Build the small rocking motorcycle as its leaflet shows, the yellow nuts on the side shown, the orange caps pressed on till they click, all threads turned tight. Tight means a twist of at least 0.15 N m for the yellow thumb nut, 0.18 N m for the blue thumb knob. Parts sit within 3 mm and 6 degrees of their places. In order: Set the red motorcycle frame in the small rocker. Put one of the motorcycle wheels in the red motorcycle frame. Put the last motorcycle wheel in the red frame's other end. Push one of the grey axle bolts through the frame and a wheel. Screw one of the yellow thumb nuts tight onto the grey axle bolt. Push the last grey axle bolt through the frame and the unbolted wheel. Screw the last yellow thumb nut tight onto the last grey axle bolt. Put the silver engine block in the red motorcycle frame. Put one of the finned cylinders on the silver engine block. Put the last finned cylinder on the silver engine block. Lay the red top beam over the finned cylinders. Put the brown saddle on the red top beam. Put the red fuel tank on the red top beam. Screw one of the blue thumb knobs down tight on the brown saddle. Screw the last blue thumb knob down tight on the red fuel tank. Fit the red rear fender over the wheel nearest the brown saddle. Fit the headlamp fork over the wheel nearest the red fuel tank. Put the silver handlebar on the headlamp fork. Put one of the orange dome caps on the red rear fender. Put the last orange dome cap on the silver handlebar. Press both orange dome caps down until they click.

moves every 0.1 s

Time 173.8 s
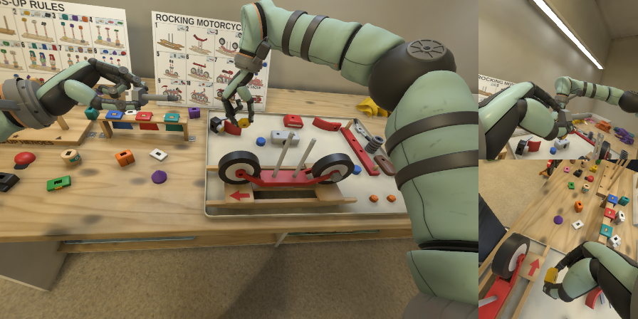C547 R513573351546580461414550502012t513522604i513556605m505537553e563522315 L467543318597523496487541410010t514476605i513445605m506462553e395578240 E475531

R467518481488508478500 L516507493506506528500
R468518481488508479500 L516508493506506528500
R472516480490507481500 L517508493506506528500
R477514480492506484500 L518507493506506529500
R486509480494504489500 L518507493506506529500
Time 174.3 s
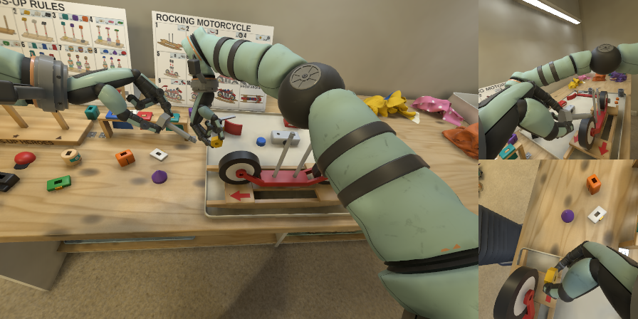C547 R496582340564546438441581499012t513522604i513556605m505537553e532532314 L477550314567574492452534419010t514476605i513445605m506462553e394559247 E475531

R494505481496502494500 L519508493506506528500
R499502486 L520509492506506528500
R502499491 L519510492506506528500
R502498494 L519509493506506528500
R502499497500501500500 L519509493506506527500
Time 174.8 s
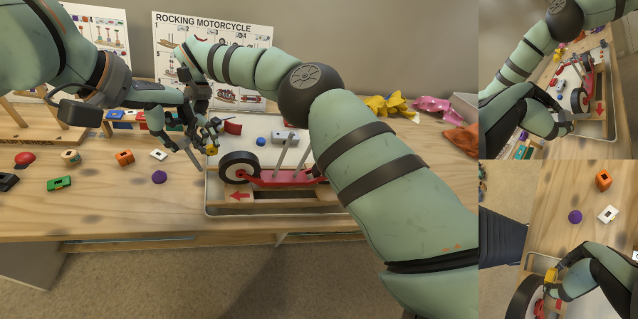C547 R495583335565542436444583497012t513522604i513556605m505537553e531533314 L485558311519598497431511429010t514476605i513445605m506462553e402542256 E475531

L517509493508509525500
L516509493509513523500
R501498497 L515508492510516521500
L513508492511518519500
L512508493511520517500
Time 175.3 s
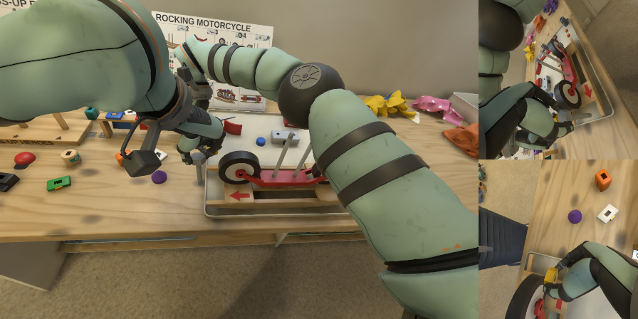C547 R495583335564542436444583498012t513522604i513556605m505537553e531533314 L491563309482597514415492448010t514476605i513445605m506462553e413533263 E475531

L512508493511521517500
L512508492511520518500
L511508492511520518500
L511509493510520517500
L511508493510520517500
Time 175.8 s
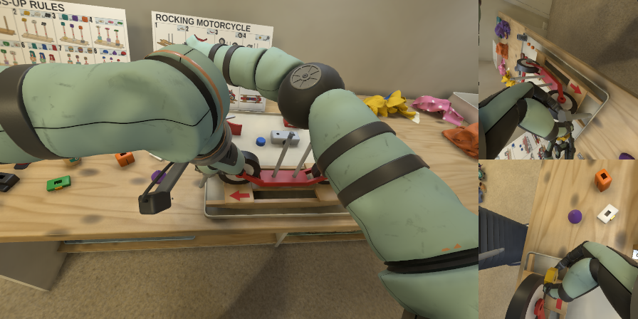C547 R495583335564542436444583498012t513522604i513556605m505537553e531533314 L497569306462580547408466483010t514476605i513445605m506462553e422532267 E475531

L510509492511520517500t500487496
L510509492511520517500
L510509493511520517500
L510509493511520518500
L509509493511520518500
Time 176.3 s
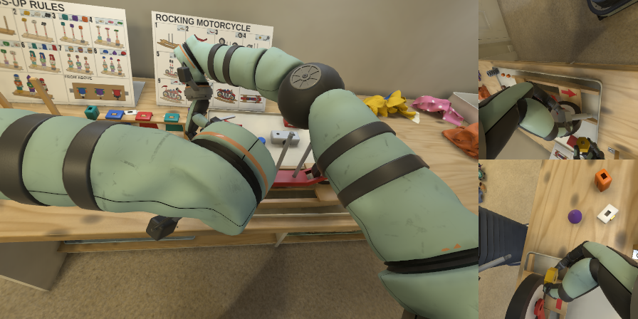C547 R495583335564542436444583498012t513522604i513556605m505537553e531533314 L503574304464553577423437507010t513476605i513445605m506462553e430532269 E475531

L509509493510520517500
L509510492510520517500
L508509493511520517500
L508509494511521517500
L508509494511521518500
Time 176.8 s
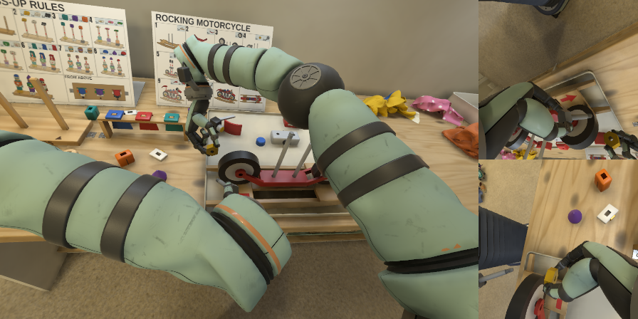C547 R495583335564542436444583498012t513522604i513556605m505537553e531533314 L508579302486526596453413516010t513476604i513445605m506462553e435534271 E475531

L508509494511520518500
L507509494511520517500e503510502
L507509494510520517500e502510501
L507508495510519517500
L507507497510518516500
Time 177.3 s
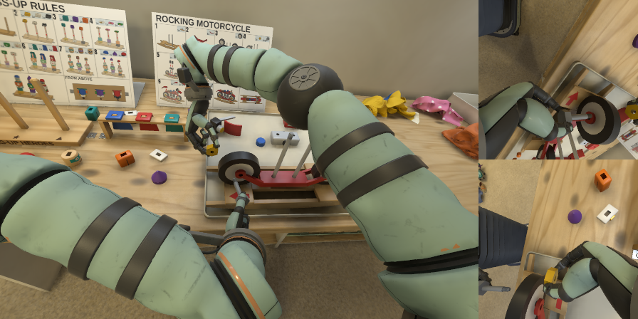C547 R495583335564542436444583498012t513522604i513556605m505537553e531533314 L514584300518506598490401508010t513476604i513445605m506462553e439537272 E475531

L506507498509517514500
L503504503507513510500
L501502508504508507500
L500500508
L499499506
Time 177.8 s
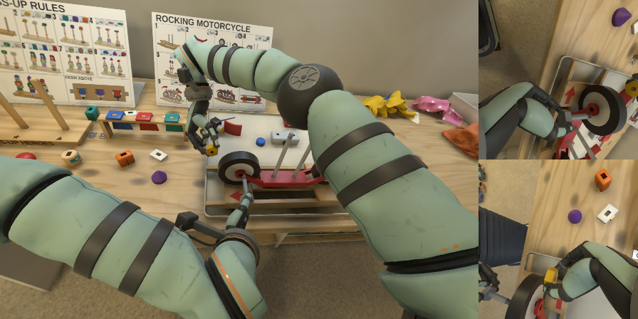C547 R495583335564542436444583498012t513522604i513556605m505537553e531533314 L516586303534501594505400499010t513476604i513445605m506462553e439538272 E475531

hold
hold
L500498499
L500498499501500500500
hold
hold
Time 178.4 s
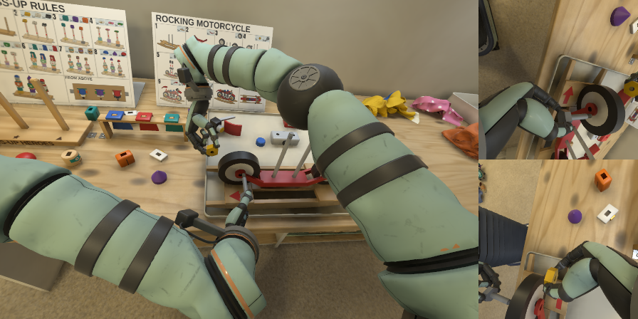C547 R495583335564542436444583498012t513522604i513556605m505537553e531533314 L516586304534501594505400499010t513476604i513445605m506462553e438538272 E475531

hold
hold
R501499496
hold
hold
R501499497
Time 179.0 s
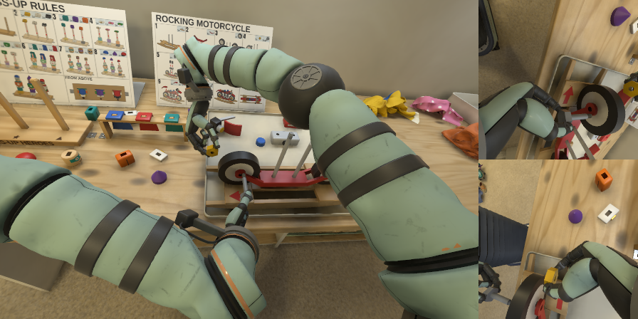C547 R495583335564542436444583498012t513522604i513556605m505537553e531533314 L516586304534501594505400499010t513476604i513445605m506462553e438538272 E475531

hold
hold
R501498494t502513497i502485496
R501498489
R501498483
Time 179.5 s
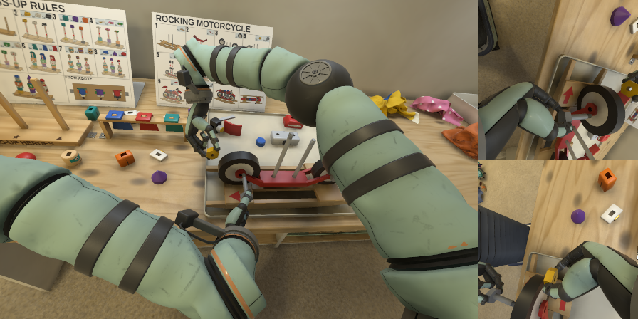C547 R495583332564542436444583498012t513522604i513556605m505537553e534531315 L516586304534501594505400499010t513476604i513445605m506462553e438538272 E475531

R502498480
R502498484
R502499490500500499500
R502499494
R502499497
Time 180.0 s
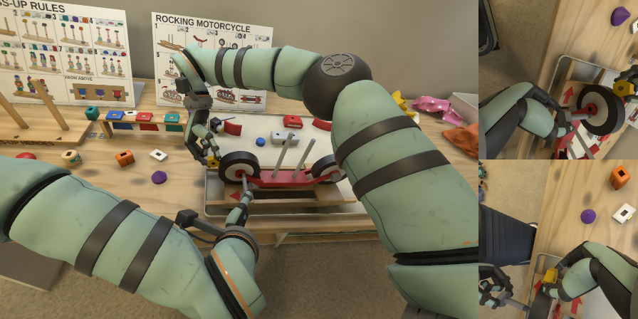C547 R496583327565541436445583498012t513522604i513556605m505537553e540529316 L516586304534501594505400499010t513476604i513445605m506462553e438538272 E475531

R502499499
hold
R501499498
R501499498
R501499498 Lt502487496
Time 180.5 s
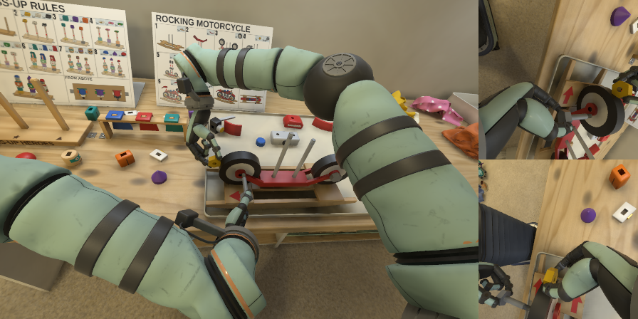C547 R497584327565541436444583498012t514522604i513556605m505537553e540529316 L516586304534501594505400499010t513476604i513445605m506462553e438538272 E475531

R502499498
hold
hold
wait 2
Rt500514496
R500499499
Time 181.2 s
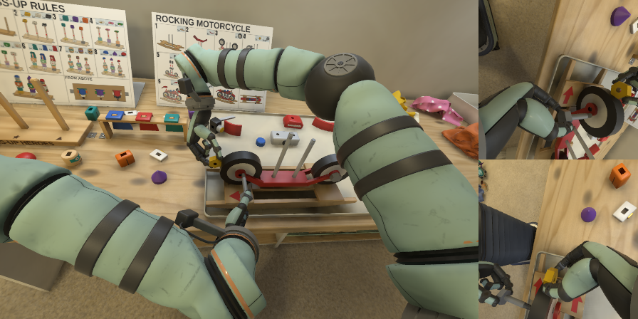C547 R497584327565541436444583498012t513522604i513556605m505537553e541529316 L516586304534501594505400499010t514476604i513445605m506462553e438538272 E475531

hold
hold
hold
R500498498
L499498500501501500500
L499498502502501500500
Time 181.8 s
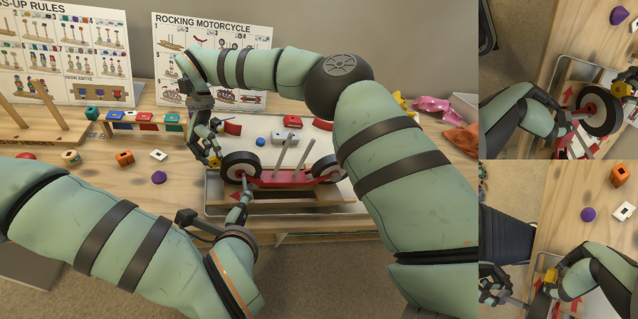C547 R497584327565541436444583498012t513522604i513556606m505537553e541529316 L515586304535500594505400498010t514476604i513445605m506462553e438538272 E475531

L498498503
L499498504501500500500
L499498504
L499499504
L499499505
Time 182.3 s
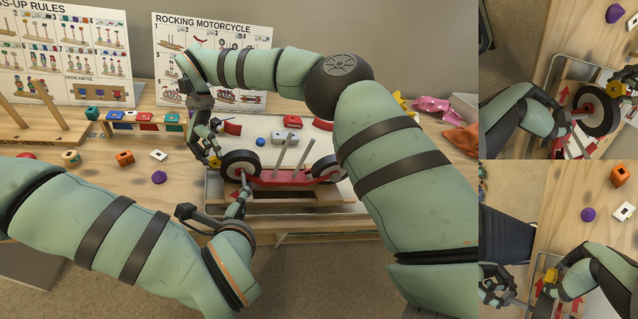C547 R497584327565541436444583498012t513522604i513556606m505537553e541529316 L515586307535499594505400497010t514476604i513445605m506462553e437538272 E475531

L499498505
L500499499
hold
hold
L500498498
hold
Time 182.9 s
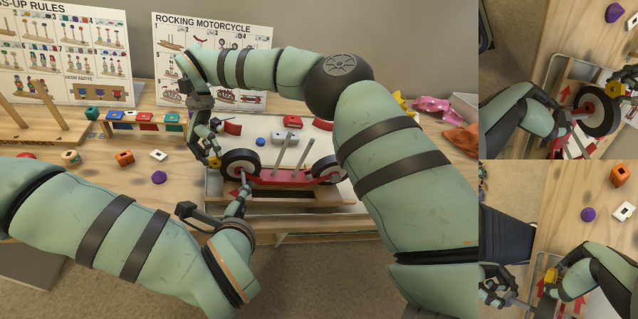C547 R497584327565541436444583498012t513522604i513556606m505537553e541529316 L515586307535499594505400497010t514476604i513445605m506462553e437539272 E475531

hold
L500498497
L500498496
L500498494
L500498492
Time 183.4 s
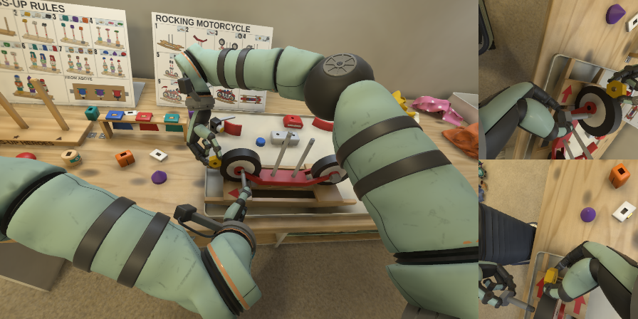C547 R497584327565541436444583498012t513522604i513556606m505537553e541529316 L515586305535499594505400497010t514476604i513445605m506462553e437538272 E475531

L501499493
L501499495
hold
L499498498
hold
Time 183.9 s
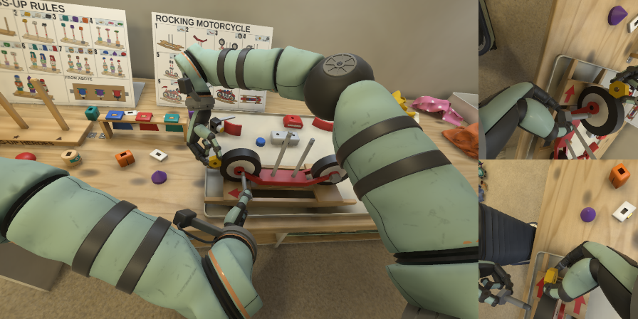C547 R497584327565541436444583498012t513522604i513556606m505537553e541529316 L515586304535499594505400497010t514476604i513445605m506462553e437538272 E475531

hold
R499498498
R497497499
R496497502
R495497506
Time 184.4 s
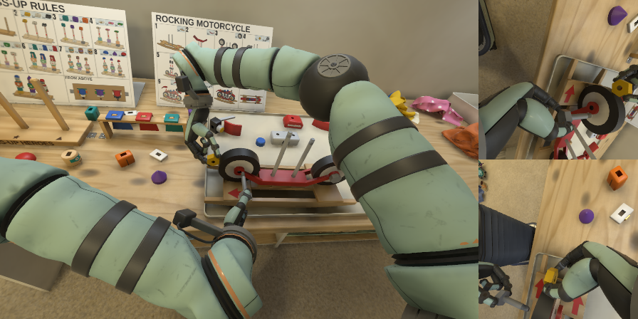C547 R496583328565541436444583498012t513522604i513556606m505537553e539529316 L515586304535499594505400497010t514476604i513445605m506462553e437538272 E475531

R497497511500500501500
R500498515500500503500
R505497513499499507500
R510496508498498512500
R515495503498498516500
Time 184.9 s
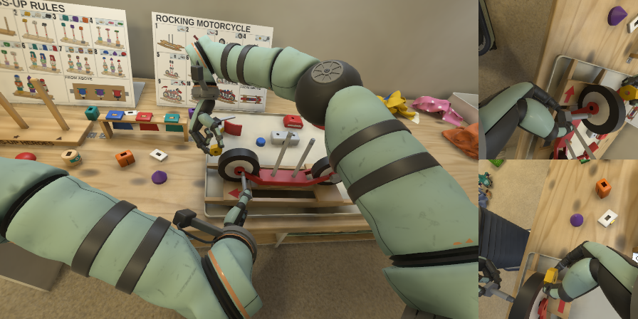C547 R498583335559549436433574494012t513522604i513556606m505537553e538532316 L515586304535499594505400497010t514476604i513445605m506462553e438538272 E475531

R517494500497498518500
R518495500496498519500
R517495501496498519500
R517495501497498519500
R517495500497498520500
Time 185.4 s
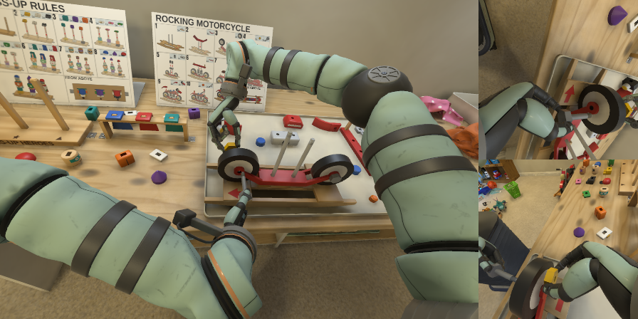C547 R507581337541564435411545488012t513522604i513556606m505537553e558532318 L515586304535499594505400497010t514476604i513445605m506462553e437538272 E475531

R517495500496498520500
R517495501496498519500
R517495501496498519500
R517496500496498519500
R518496500497498519500 Lt500487496
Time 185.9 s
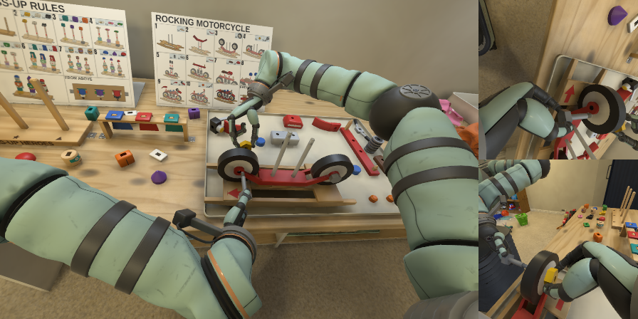C547 R515580338521570432402511482012t513522604i513556606m505537553e573537317 L515586304535499594505400497010t514476604i513445605m506462553e437538272 E475531

R518495501497498519500
R517496501496498519500
R516496500496498519500
R516496499497498518500
R514497496497498516500
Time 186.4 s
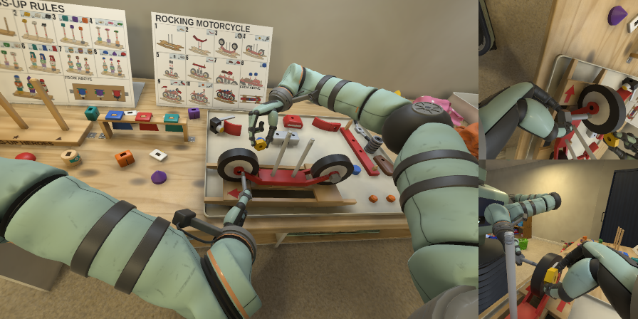C547 R524578339495569428407471479012t513522604i513556606m505537553e582542315 L515586304535499594505400497010t513476604i513445605m506462553e437538272 E475531

R510497489498498511500
R505498483499499505500
R501499482
R499498485
R499499490
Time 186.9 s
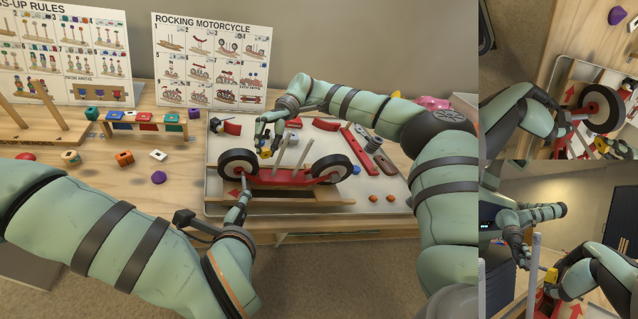C547 R526578332491568427409464478012t513522604i513556606m505537553e589543312 L515586304535499594505400497010t513476604i513445605m506462553e437538272 E475531

R498500495
hold
R498499499
hold
R499499498
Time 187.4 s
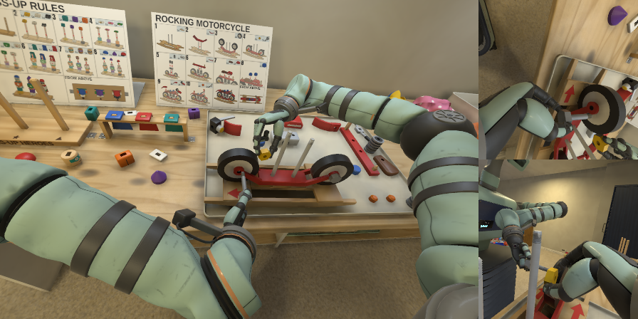C547 R525579331491567427409464478012t513522604i513556606m505537553e589543312 L515586304535499594505400497010t513476604i513445605m506462553e437538272 E475531

R498499498
hold
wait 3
R500498498
R501497499
R502496504500500501500
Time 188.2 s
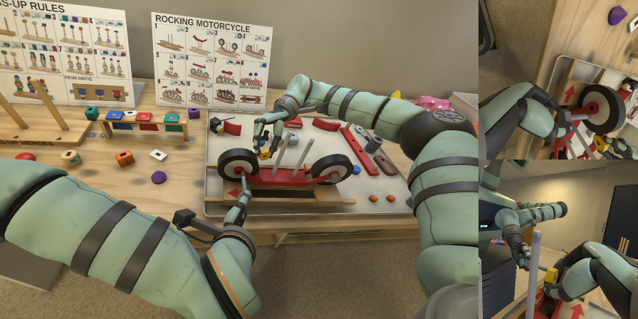C547 R526578332491567427409464478012t513522604i513556606m505537553e589543312 L515586304535499594505400497010t513476604i513445605m506462553e437538272 E475531

R502496509
R499497513500500499500
R496498514500500497500
R492498510501501493500
R487498505502502488500
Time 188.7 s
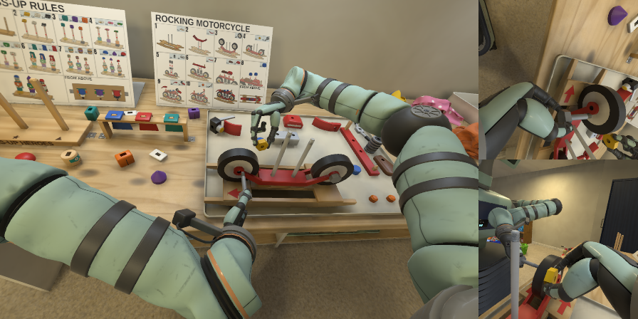C547 R524578339495568427407471479012t513522604i513556606m505537553e582544314 L515586304535499594505400497010t513476604i513445605m506462553e437538272 E475531

R484498500503502484500
R483498497503503482500 Lt502487496
R482498497503503481500
R481499497503503481500
R481499497503503482500
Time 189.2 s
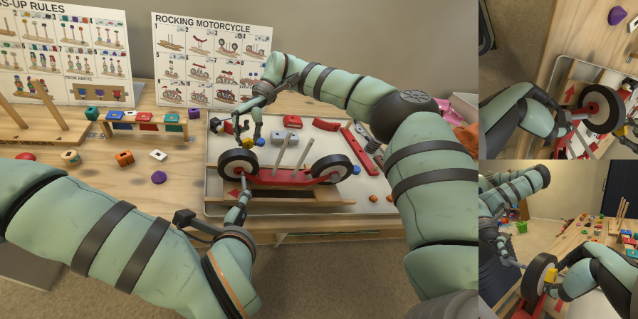C547 R515578339516569430402506483012t513522604i513556606m505537553e574539317 L515586304535499594505400497010t514476604i513445605m506462553e437538272 E475531

R482498497503503482500
R482498497503503481500
R482499497503503481500
R482499497503503482500
R482499497503503482500
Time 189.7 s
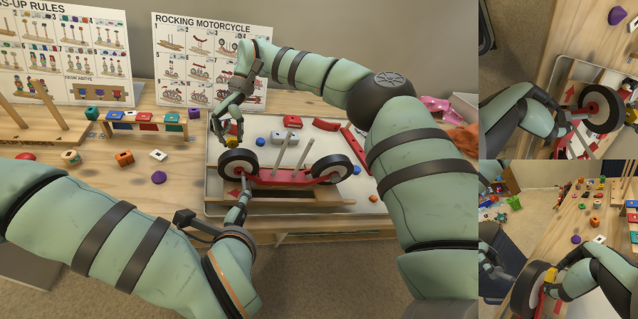C547 R506578338536563431409541490012t513522604i513556606m505537553e561534318 L515586304535499594505400497010t514476604i513445605m506462553e437538272 E475531

R482499498503503482500
R482500497503503482500
R483500495503503483500
R485499493503502485500
R491499488502501490500
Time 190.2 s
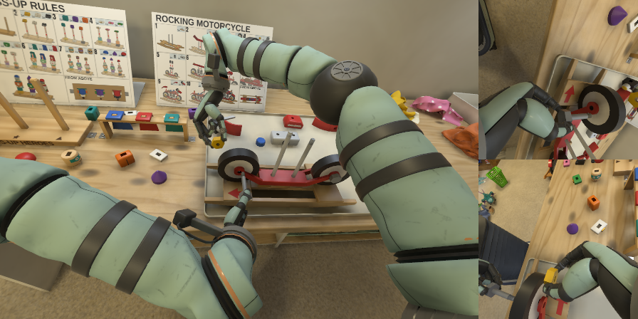C547 R497579337551552432426567497012t513522604i513556606m505537553e544532317 L515586304535499594505400497010t514476604i513445605m506462553e438538272 E475531

R496499483501501495500
R500498482501500498500
R502499484
R502499490
R501499495e499500500
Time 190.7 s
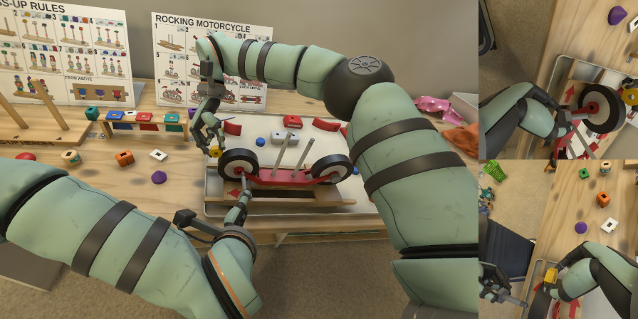C547 R497579330552551432428570497012t513522604i513556606m505537553e549530317 L515586304535499594505400497010t514476604i513445605m506462553e437538272 E475531

R501500498e497499499
hold
R501499498
hold
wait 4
R501498498
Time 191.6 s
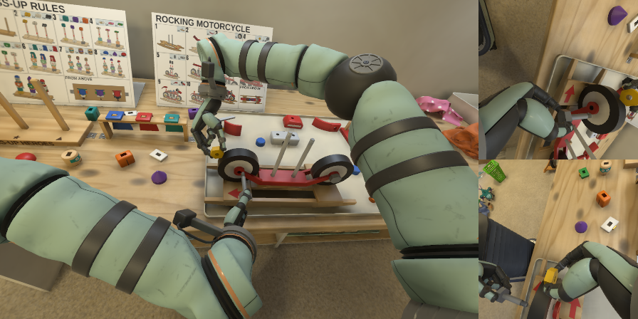C547 R498579330552551432428569497012t513522604i513556606m505537553e549529317 L515586304535499594505400497010t514476604i513445605m506462553e437538272 E475531

hold
hold
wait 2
L499500499500501500500
L498502500
L496504502499502500500
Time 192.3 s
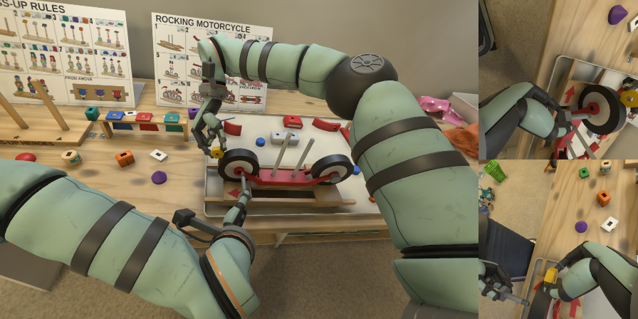C547 R498579330552551432428569497012t513522604i513556606m505537553e549529317 L515587304536499593505400497010t514476604i513445605m506462553e437539272 E475531

L494506502499503500500
L495505502499503500500
L497502501
hold
L499499499
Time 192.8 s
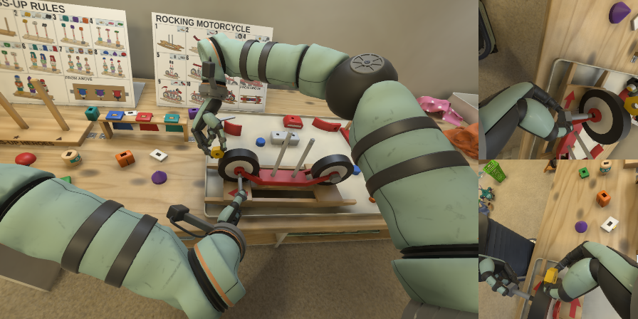C547 R498579330552551432428569497012t513522604i513556606m505537553e549529317 L513589306539500592505400498010t514476604i513445605m506462553e433540271 E475531

hold
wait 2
L500499500
L500499501
L500498502
L500498504
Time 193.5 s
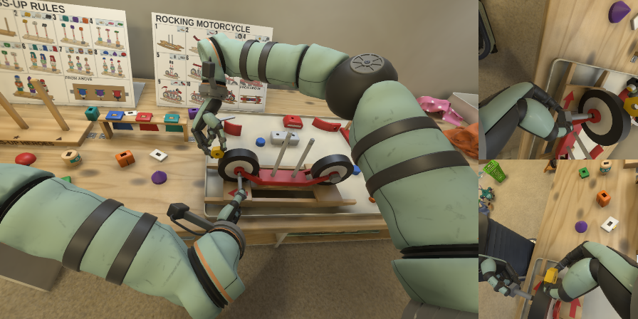C547 R498579330552551432428569497012t513522604i513556606m505537553e549529317 L513590307539501592505400498010t514476604i513445605m506462553e433540271 E475531

L499498504
L499498504
Rt500513497i502485495 L500498504
L500499503
L499499502
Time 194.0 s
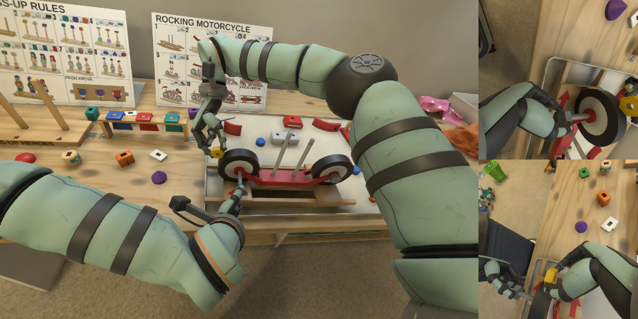C547 R498579330552551432428569497012t512521605i512555605m505537553e549529317 L513590310539500592505400498010t514476604i513445605m506462553e433540271 E475531

L499498502
hold
hold
hold
L499499500
L499499501
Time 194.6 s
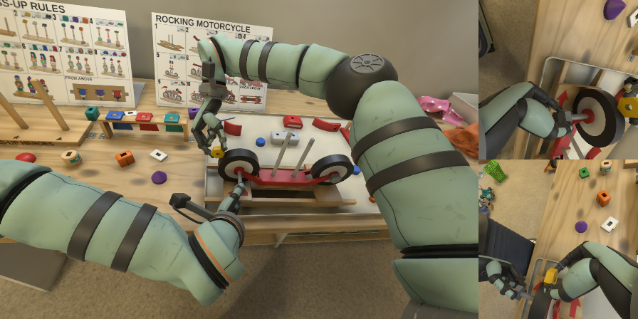C547 R498579330552551432428569497013t512521605i513555605m505537553e549529317 L513589311539500592505400498010t514476604i513445605m506462553e432540271 E475531

L499498502
L499498503
L500498504
R499498499500501500500 L500499505
R498497503 L499499505
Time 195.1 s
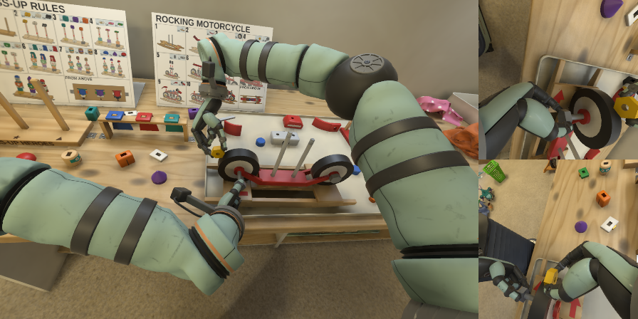C547 R498579330552551432428569498013t512521605i513555605m505537553e549529317 L513590314539500592505400498010t514476604i513445605m506462553e432540271 E475531

R497497508t502514497 L499498506
R499499513 L499498507
R502501515500500501500 L499498507
R511506512500500505500 L500498506
R520511508500500508500 L500498505
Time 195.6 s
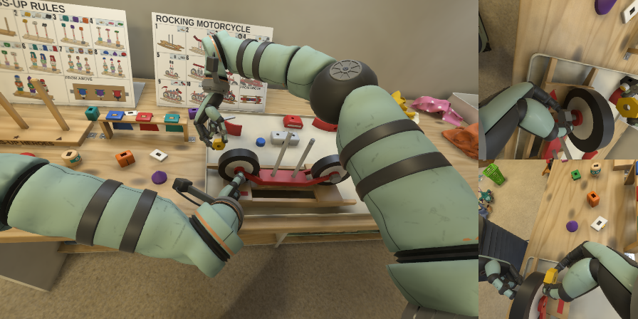C547 R499581338550553431426567498013t512521605i513555605m505537553e546532317 L512589318539500592505400498010t514476604i513445605m506462553e433540271 E475531

R525514504500500511500 L501499503
R526515502500500512500 L500499501
R521511501500500509500
R514507500500500506500 L499498499
R506503499 Lt500487496
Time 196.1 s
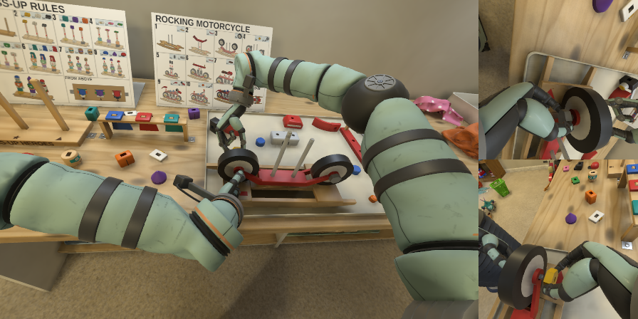C547 R510588340540561431415553497013t512521605i513555605m505537553e561536318 L512590319539500592505400498010t514476604i513445605m506462553e432540271 E475531

hold
R500498498500500500500
Rt502515496i502487496
hold
hold
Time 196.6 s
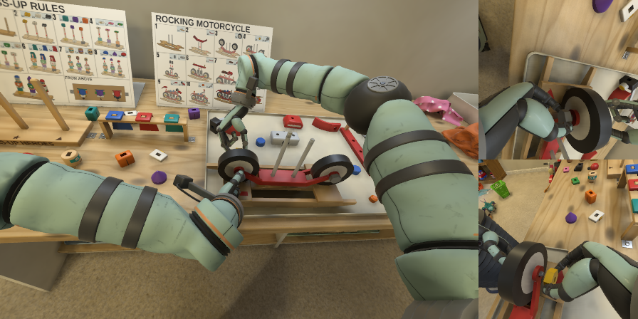C547 R511589340539561431415552497013t512521605i513555605m505537553e561536318 L512589319539500592505400498010t513476604i513445605m506462553e432540271 E475531

R499499497
R499499496500500501500
R499498495499499501500
R499498494
R499499494
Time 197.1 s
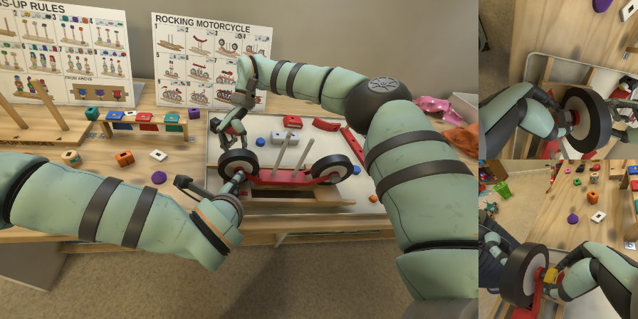C547 R511589339539560431414551496013t513521605i513555605m505537553e562536318 L512589319539500592505400498010t513476604i513445605m506462553e432540271 E475531

R499499494500500501500
R500498494
R500498495
R500498495
R500499495
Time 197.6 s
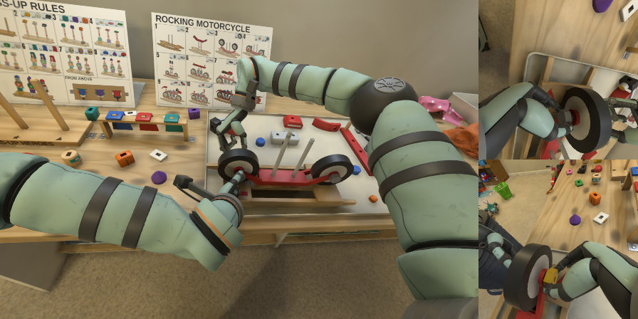C547 R511589337539561431414550496013t513521605i513555605m505537553e564536318 L512589319539500592505400498010t513476604i513445605m506462553e432540271 E475531

hold
R500498497
hold
hold
hold
Le493521499
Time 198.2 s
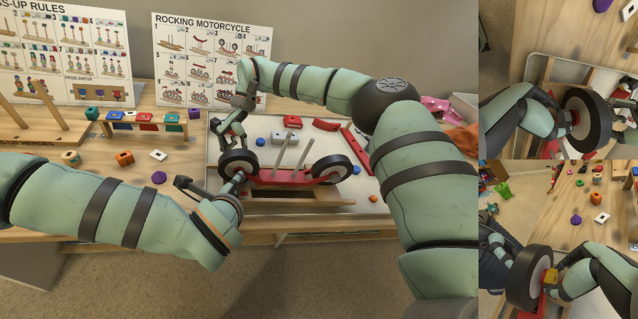C547 R511589337539561431414550496013t512521605i513555605m505537553e564536318 L512590319539501592505400498010t513476604i513445605m506462553e432540271 E475531

Le488542497
Le489549495
Le493549492
Le497549489
Le501545488
